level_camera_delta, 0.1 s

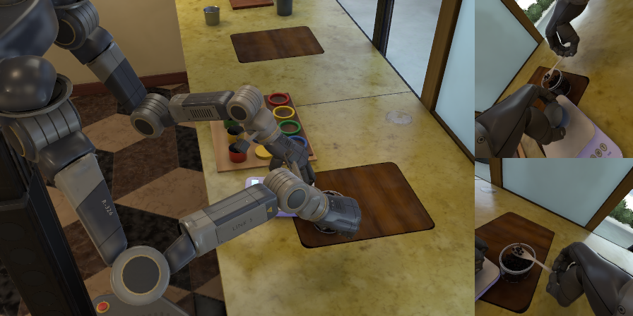R 182 810 737, 5 97 25, 99 -8 9, 0, tips 18 35 106, 19 54 108, 5 34 96, -10 42 59, -22 40 53. L 89 817 883, 0 100 1, -94 0 35, 46, tips 15 -15 125, 24 -76 125, 7 -76 125, -10 -43 56, -22 -42 51. Base. Camera 887, -3 63 77, 100 5 0

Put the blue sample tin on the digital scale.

R500500501t500504498i501496498m500500500r500500500l500500500 L501513498499500499485t501488499i499505499m500506499r500501500l501501500 B500500500
